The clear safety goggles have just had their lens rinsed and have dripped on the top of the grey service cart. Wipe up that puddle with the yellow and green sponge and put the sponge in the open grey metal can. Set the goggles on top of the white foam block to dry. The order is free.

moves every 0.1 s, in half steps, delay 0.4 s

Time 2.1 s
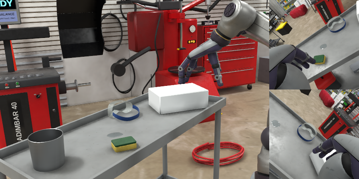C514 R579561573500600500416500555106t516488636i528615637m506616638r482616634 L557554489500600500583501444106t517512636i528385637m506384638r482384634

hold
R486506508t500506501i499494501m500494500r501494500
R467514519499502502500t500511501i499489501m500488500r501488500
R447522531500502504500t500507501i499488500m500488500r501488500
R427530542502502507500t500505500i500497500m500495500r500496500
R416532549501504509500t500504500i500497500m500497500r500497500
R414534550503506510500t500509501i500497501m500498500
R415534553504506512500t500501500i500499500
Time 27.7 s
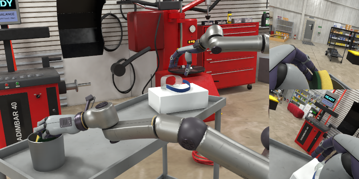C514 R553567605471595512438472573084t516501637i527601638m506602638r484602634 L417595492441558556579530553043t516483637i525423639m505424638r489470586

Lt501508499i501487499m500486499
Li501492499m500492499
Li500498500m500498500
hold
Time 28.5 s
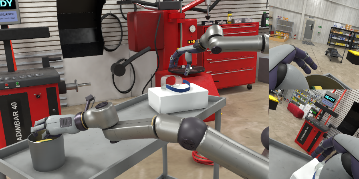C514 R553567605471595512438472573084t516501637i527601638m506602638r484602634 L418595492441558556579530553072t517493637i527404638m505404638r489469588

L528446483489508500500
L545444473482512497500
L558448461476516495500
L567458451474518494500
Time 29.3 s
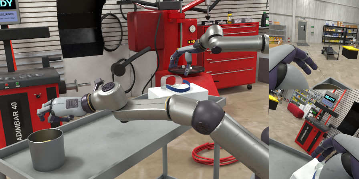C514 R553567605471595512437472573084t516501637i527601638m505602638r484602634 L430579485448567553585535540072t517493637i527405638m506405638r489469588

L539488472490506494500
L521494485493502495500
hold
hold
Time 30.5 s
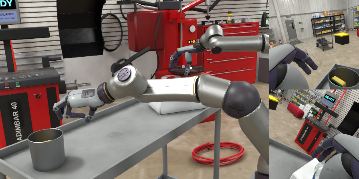C514 R553567605471595512438472573084t516501637i527601638m506602638r484602634 L449574470460581543592534521072t517493637i527405638m506405638r489469588

hold
hold
hold
hold
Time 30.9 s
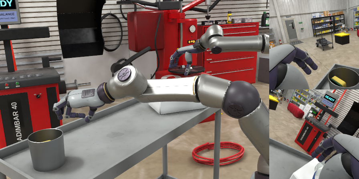C514 R553567605471595512438472573084t516501637i527601638m505602638r484602634 L449574470460581543592533521072t517493637i527405638m506405638r489469588

hold
hold
hold
hold
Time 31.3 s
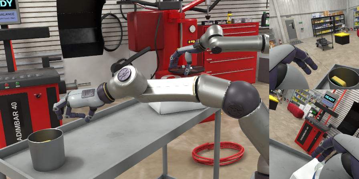C514 R553567605471595512438472573084t516501637i527601638m505602638r484602634 L449574470460581543592533521072t517493637i527405638m506405638r489469588

done
